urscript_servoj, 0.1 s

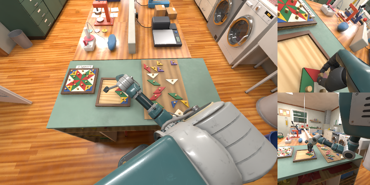R joints 5 13 -14 104 -5 -70 27, 529 -156 37, 5 -3 -100, 98 -17 6, 3, tips 15 33 125, 16 58 126, 6 43 68, -10 41 61, -21 40 55. Torso joints 851. Base. Head -32 60. Camera 109 -38 695, 42 -26 -87, -52 -85 0
servoj([0.0935, 0.2216, -0.2512, 1.8082, -0.0879, -1.2147, 0.4790])
rq_move(247)
set_thumb([0.015, 0.033, 0.125])
set_index([0.016, 0.058, 0.126])
set_middle([0.006, 0.043, 0.068])
set_ring([-0.010, 0.041, 0.061])
set_little([-0.021, 0.040, 0.055])
set_torso([0.851])
set_base([0.000, 0.000, 0.0000])
set_head([-0.5507, 1.0521])

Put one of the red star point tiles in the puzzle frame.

servoj([0.0959, 0.2205, -0.2518, 1.8104, -0.0876, -1.2194, 0.4781])
rq_move(239)
set_thumb([0.015, 0.030, 0.125])
set_index([0.016, 0.061, 0.126])
set_middle([0.006, 0.043, 0.069])
